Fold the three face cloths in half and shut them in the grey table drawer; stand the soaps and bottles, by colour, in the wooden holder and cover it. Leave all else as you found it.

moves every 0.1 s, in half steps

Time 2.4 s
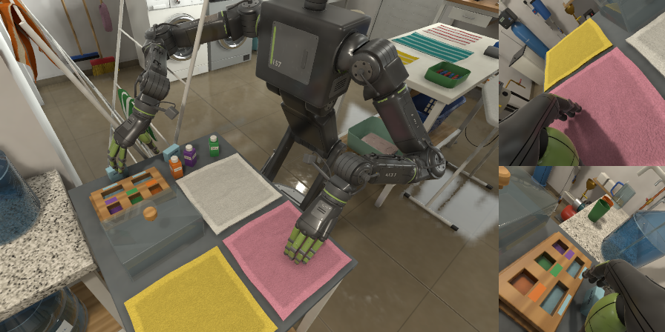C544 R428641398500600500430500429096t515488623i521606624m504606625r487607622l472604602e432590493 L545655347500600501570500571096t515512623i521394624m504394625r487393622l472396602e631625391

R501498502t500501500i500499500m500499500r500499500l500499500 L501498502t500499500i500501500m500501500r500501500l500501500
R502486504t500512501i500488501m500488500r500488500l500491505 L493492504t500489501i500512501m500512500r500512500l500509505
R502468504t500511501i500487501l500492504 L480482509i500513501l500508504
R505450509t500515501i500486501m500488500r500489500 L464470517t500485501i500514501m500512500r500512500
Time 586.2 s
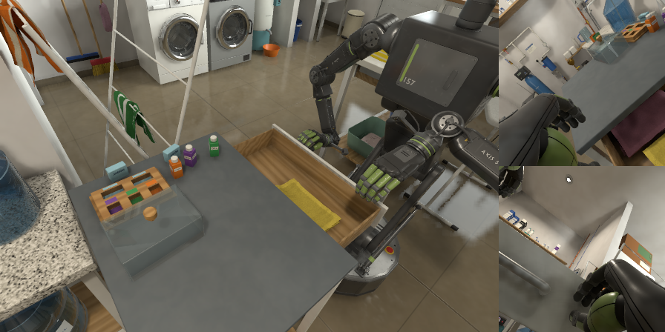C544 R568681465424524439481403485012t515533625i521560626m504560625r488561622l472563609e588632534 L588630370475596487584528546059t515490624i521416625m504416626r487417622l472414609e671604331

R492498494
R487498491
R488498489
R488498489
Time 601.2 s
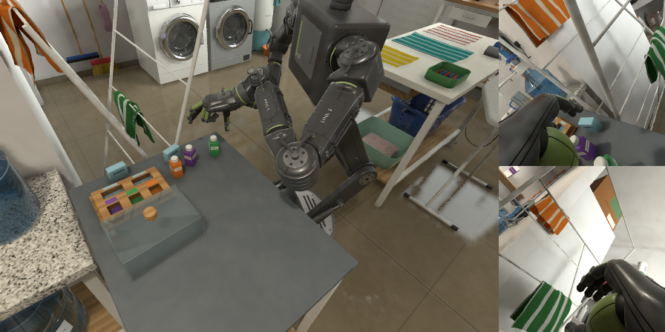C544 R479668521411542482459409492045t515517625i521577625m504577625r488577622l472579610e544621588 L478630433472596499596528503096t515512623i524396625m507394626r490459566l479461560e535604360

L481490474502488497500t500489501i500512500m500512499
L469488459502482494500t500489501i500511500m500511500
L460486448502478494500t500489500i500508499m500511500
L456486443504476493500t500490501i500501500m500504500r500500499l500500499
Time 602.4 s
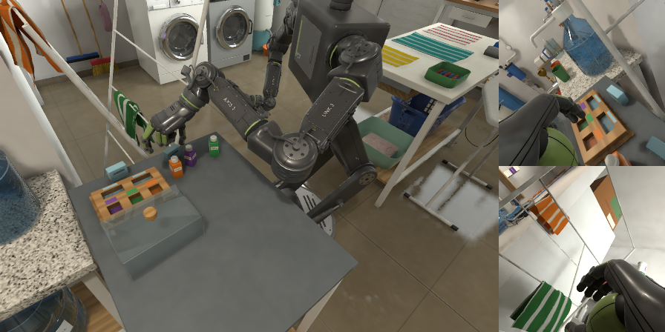C544 R479668521411542482459409492045t515517625i521577625m504577625r488577622l472579610e544621588 L450626399488599497584512552074t515498624i523409625m506408625r490460566l478461560e531597359

L456498446507478497500
L466498457504482498500
L477496469501488498500
L489496484500494500500
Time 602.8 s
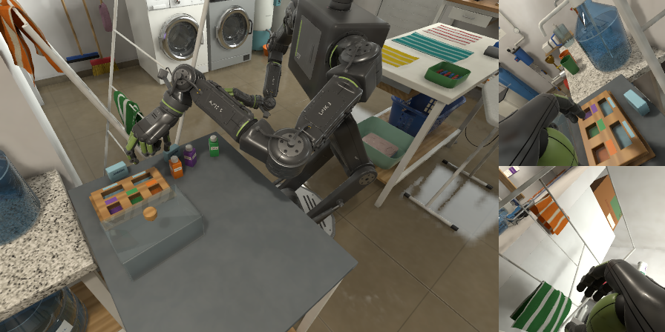C544 R479668521411542482459409492045t515517625i521577625m504577625r488577622l472579610e544621588 L442626390490600499578508562074t515498624i523409625m506408625r490460566l478461560e528596361

hold
hold
hold
L492500502502500501500
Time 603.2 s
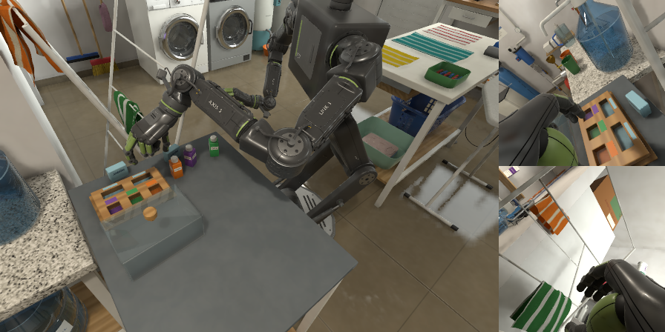C544 R479668521411542482459409492045t515517625i521577625m504577625r488577622l472579610e544621588 L442626390490599499578509562074t515498624i523409625m506408625r490460566l478461560e528596362

L478502505505498503500
L465504506507498507500
L457506508509498508500
L457510508509498508500e481502519
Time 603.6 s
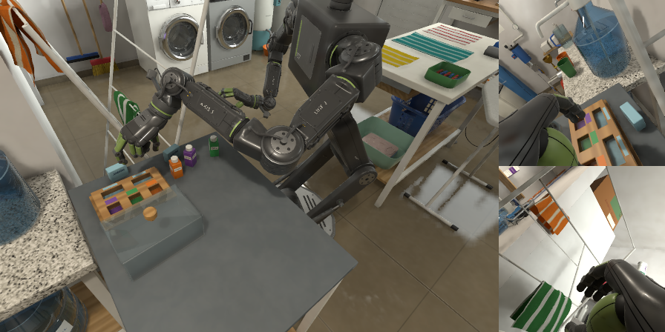C544 R479668521411542482459409492045t515517625i521577625m504577625r488577622l472579610e544621588 L435627392487599504576508564074t515498624i523409625m506408625r490460566l478461560e525597365

L457512511509498508500
L459516509509498508500
L460516510511498509500
L462518511511498509500
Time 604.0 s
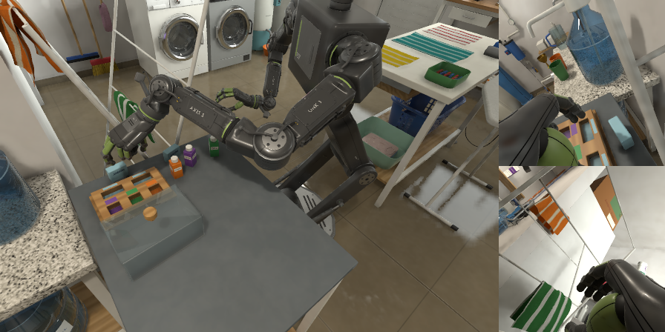C544 R479668521411542482459409492045t515517625i521577625m504577625r488577622l472579610e544621588 L424632395480597512575507566074t515498624i523409625m506408625r490460566l478461560e521599369

L463520510509498508500
L465522511507498507500
L466524512506498506500
L468528513506498506500
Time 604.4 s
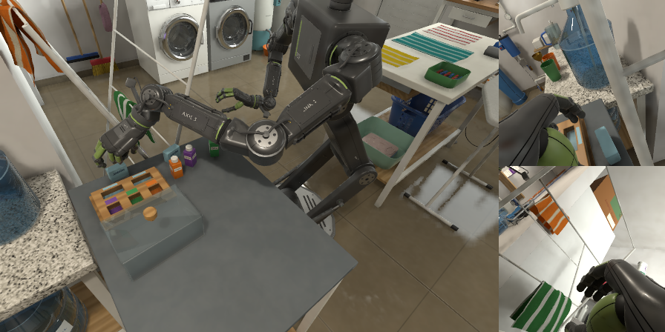C544 R479668521411542482459409492045t515517625i521577625m504577625r488577622l472579610e544621588 L416636397476596516574507567074t515498624i523409625m506408625r490460566l478461560e517601375

L471530512506498506500
L477528509504498505500
L485520505502498504500
L494510501
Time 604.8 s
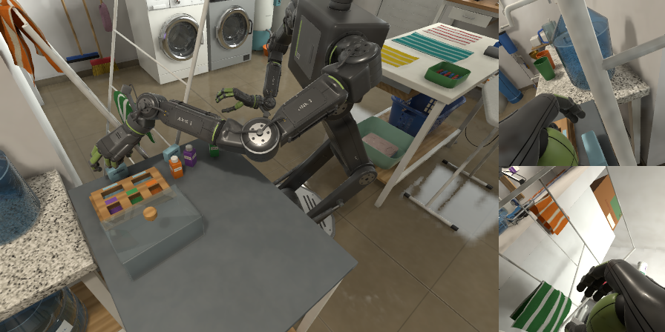C544 R479668521411542482459409492045t515517625i521577625m504577625r488577622l472579610e544621588 L410643400473594519573507568074t515498624i523409625m506408625r490460566l478461560e515603380

hold
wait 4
L501496498
hold
hold
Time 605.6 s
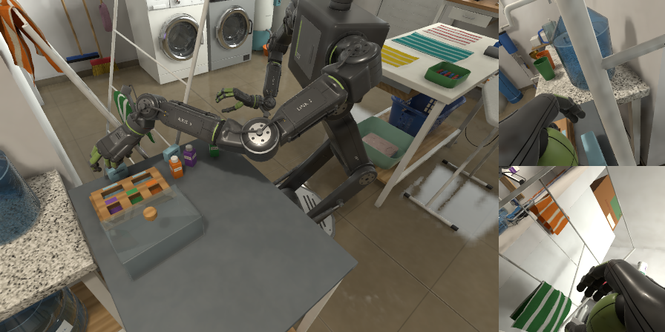C544 R479668521411542482459409492045t515517625i521577625m504577625r488577622l472579610e544621588 L410643400473594519572507569074t515498624i523409625m506408625r490460566l478461560e515603381

hold
L503502499t500496500i500502500m500502500r500500499
L503506499t501484500i500508500m500508499r500500498l501499498
L503512499t500494500i500503500m500503500r500500499l501500500
L503516499t501482499i500510500m500510499r500500498l500499498
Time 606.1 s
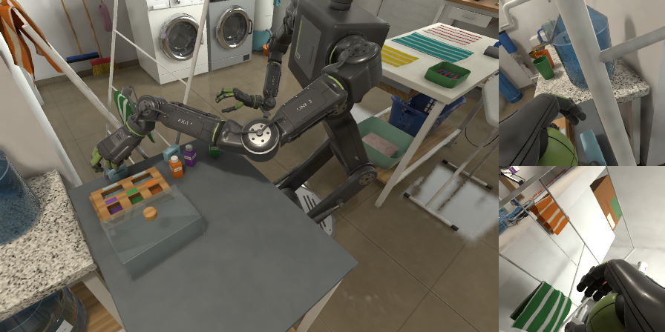C544 R479668521411542482459409492045t515517625i521577625m504577625r488577622l472579610e544621588 L410644400473594519573507568058t516487625i523414625m506414625r490460565l479461559e515604381

L503518499500498500500t499506500i500498500m500499501r500500501l500500501
L501518498
L500518500
L502516501m500498500
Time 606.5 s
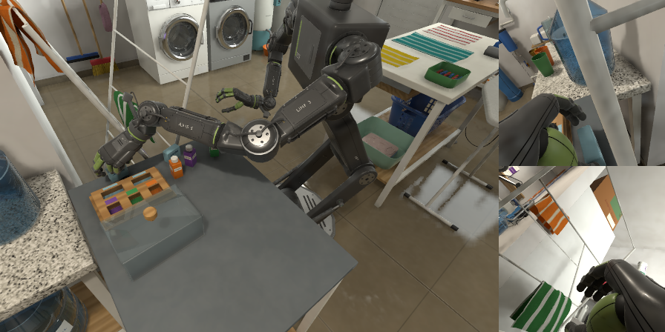C544 R479668521411542482459409492045t515517625i521577625m504577625r488577622l472579610e544621588 L410649400473594519572507569064t515492625i523413625m506413626r490460566l479461559e515606382

L503512499e499500502
L503508499e498496499
hold
L503500499
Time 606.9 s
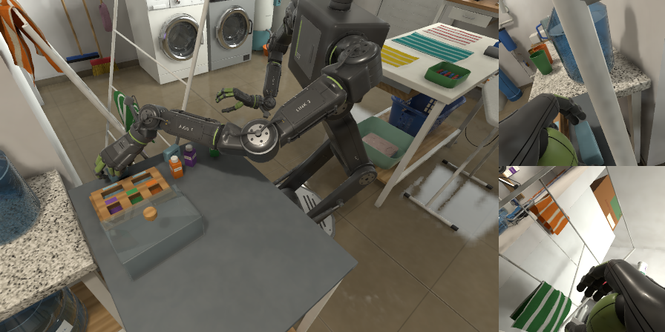C544 R479668521411542482459409492045t515517625i521577625m504577625r488577622l472579610e544621588 L410651400473594519572507569066t515493625i523413625m507412625r490460566l479461560e515606382

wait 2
Lt500496500i500505500m500505500
hold
Lm500505500
Lt500496500i500505500m500505500
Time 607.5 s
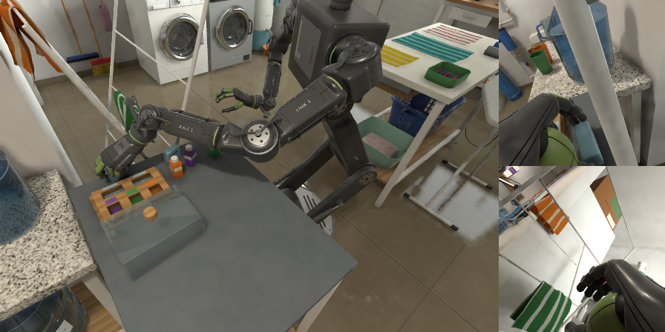C544 R479668521411542482459409492045t515517625i521577625m504577625r488577622l472579610e544621588 L410651400473594519572507569058t515490625i523417625m506417626r490460566l479461560e515606382

Li500505500m500505500
Lt500496500i500505500m500505500
Lt500501500i501500500m500501500
Lt501492499i500503500m500504499r500500499l500500499
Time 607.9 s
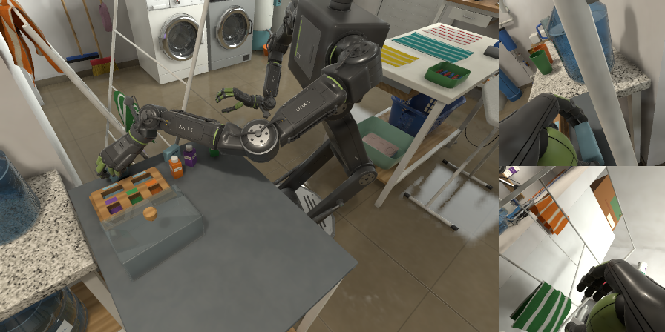C544 R479668521411542482459409492045t515517625i521577625m504577625r488577622l472579610e544621588 L410651400473594519572507569054t515489625i524420625m506421626r490460566l479461560e515606382

Lt501482498i499507499m500507498r500500497l500500497
Lt502475496i499511498m499511497l501500497
Lt501477496r500500497
Lt502476495i499513498m500513497r500500497l501499498
Ll500500498
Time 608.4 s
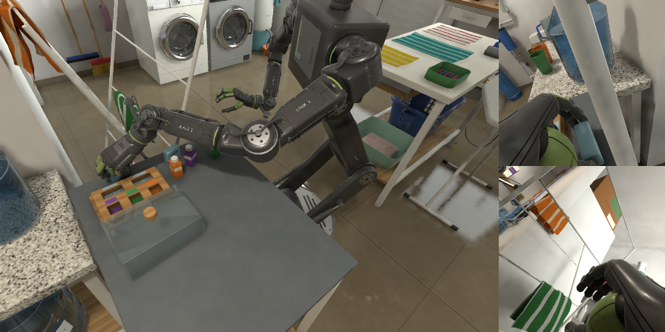C544 R479668521411542482459409492045t515517625i521577625m504577625r488577622l472579610e544621588 L410651400473594519572507569050t515486624i523421625m506421625r490460563l479461557e515606382

Lr500500497l500500498
Lr500500497l500500498
hold
Lm499512497r500499497l500499498
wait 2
Lt501476496r499499499l500499499
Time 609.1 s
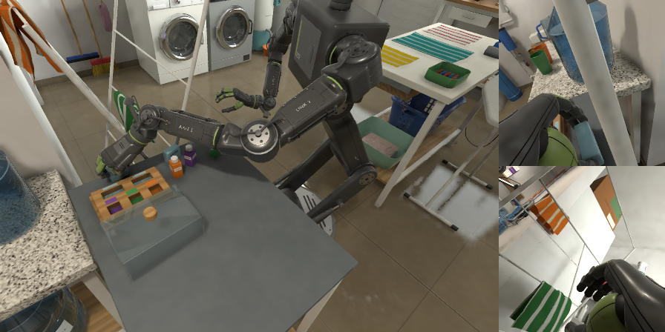C544 R479668521411542482459409492045t515517625i521577625m504577625r488577622l472579610e544621588 L410651400473594519572507569050t515486624i523422625m506422625r490459557l478459552e515606382

hold
hold
L503486499r500499499l500499499
L503472499
L502462497
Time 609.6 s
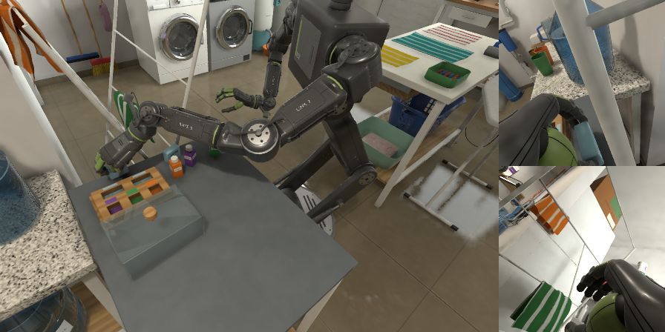C544 R479668521411542482459409492045t515517625i521577625m504577625r488577622l472579610e544621588 L410648400473594519572507569050t515487624i523422625m506422625r490458556l478458551e515605382

L503458495
L506464494
L506476490500502500500
L511486479501504498500
